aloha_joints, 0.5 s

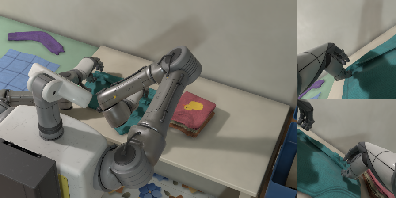R joints 104 23 -111 116 -156 94 -47, 604 4 839, 58 0 -82, 82 1 58, 31, tips 15 27 134, 25 74 136, 7 74 135, -11 74 131. L joints 31 53 -53 119 -15 -64 82, 666 228 837, 58 0 -82, -82 0 -58, 31, tips 15 -27 134, 25 -74 135, 6 -74 135, -11 -74 132. Torso joints 608. Base. Camera -679 -626 2219, 66 30 -69, 43 -90 2
[0.537, 0.931, -0.926, 2.085, -0.262, -1.124, 1.425, 0.29, 0.015, -0.027, 0.134, 0.025, -0.074, 0.135, 0.006, -0.074, 0.135, -0.011, -0.074, 0.132, 1.807, 0.406, -1.935, 2.031, -2.727, 1.634, -0.815, 0.30, 0.015, 0.027, 0.134, 0.025, 0.074, 0.136, 0.007, 0.074, 0.135, -0.011, 0.074, 0.131, 0.608, 0.000, 0.000, 0.000]

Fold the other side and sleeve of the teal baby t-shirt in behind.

[0.552, 0.967, -0.926, 2.181, -0.127, -1.213, 1.378, 0.30, 0.015, -0.027, 0.134, 0.025, -0.074, 0.135, 0.007, -0.074, 0.135, -0.011, -0.074, 0.132, 1.829, 0.436, -1.889, 2.089, -2.624, 1.604, -0.835, 0.30, 0.015, 0.027, 0.134, 0.025, 0.074, 0.136, 0.007, 0.075, 0.135, -0.011, 0.074, 0.131, 0.608, 0.000, 0.000, 0.000]
